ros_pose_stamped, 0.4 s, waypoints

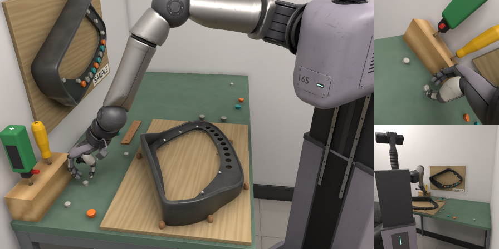R 581 -322 35, 0 0 -100, 76 -65 0, 20, tips 13 23 105, 20 56 105, 5 55 105, -9 34 55. Base. Camera 714 426 583, -46 -74 -49, -85 53 -1
pose: {position: {x: 0.5807, y: -0.3218, z: 0.0352}, orientation: {x: -0.908, y: -0.420, z: 0.000, w: 0.000}}
gripper: {position: 0.0197}
thumb: {thumb_x: 0.0126, thumb_y: 0.0233, thumb_z: 0.1046}
index: {index_x: 0.0203, index_y: 0.0556, index_z: 0.1052}
middle: {middle_x: 0.0055, middle_y: 0.0555, middle_z: 0.1050}
ring: {ring_x: -0.0086, ring_y: 0.0342, ring_z: 0.0554}
base: {forward: 0.0000, left: 0.0000, turn_left: 0.000}

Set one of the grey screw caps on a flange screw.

pose: {position: {x: 0.5813, y: -0.3226, z: 0.0131}, orientation: {x: -0.908, y: -0.420, z: 0.000, w: 0.000}}
gripper: {position: 0.0194}
thumb: {thumb_x: 0.0121, thumb_y: 0.0233, thumb_z: 0.1041}
index: {index_x: 0.0203, index_y: 0.0557, index_z: 0.1052}
middle: {middle_x: 0.0055, middle_y: 0.0557, middle_z: 0.1051}
ring: {ring_x: -0.0086, ring_y: 0.0342, ring_z: 0.0555}
